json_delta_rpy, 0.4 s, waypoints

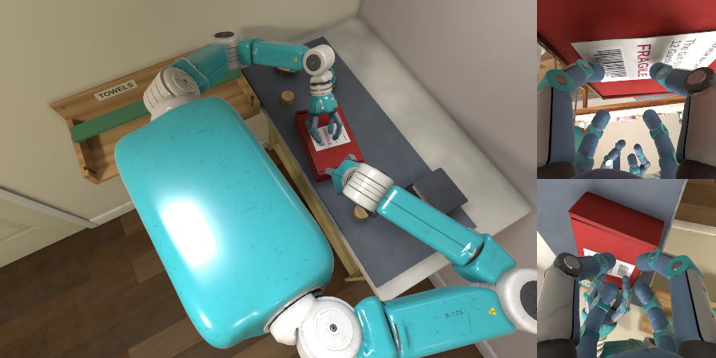R 322 -40 170, 32 38 -87, -69 72 6, 31, tips 0 -23 123, 21 0 124, 0 21 123, -21 0 123. L 385 103 105, -18 -61 -77, 89 23 -39, 57, tips 0 36 124, 35 0 124, 0 -34 123, -33 0 124. Base. Camera 5 -165 830, 20 31 -93, 84 -54 1

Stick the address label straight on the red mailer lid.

{"right": {"position": {"x": 9.2, "y": -22.6, "z": 14.0}, "rotation": {"roll": 0.1, "pitch": -0.1, "yaw": 0.0}, "grip": 0.52, "thumb": {"thumb_x": 0.0, "thumb_y": -16.9, "thumb_z": -0.1}, "index": {"index_x": 18.3, "index_y": 0.0, "index_z": 0.0}, "middle": {"middle_x": 0.0, "middle_y": 18.1, "middle_z": 0.0}, "ring": {"ring_x": -18.1, "ring_y": 0.0, "ring_z": 0.0}}, "left": {"position": {"x": 40.9, "y": 45.0, "z": 60.0}, "rotation": {"roll": 3.1, "pitch": 1.5, "yaw": 7.5}, "grip": 0.64, "thumb": {"thumb_x": 0.0, "thumb_y": 11.7, "thumb_z": -0.6}, "index": {"index_x": 12.6, "index_y": 0.0, "index_z": -0.7}, "middle": {"middle_x": 0.0, "middle_y": -13.3, "middle_z": -0.2}, "ring": {"ring_x": -13.1, "ring_y": 0.0, "ring_z": -0.2}}, "base": {"forward": -0.3, "left": 0.0, "turn_left": 0.0}}
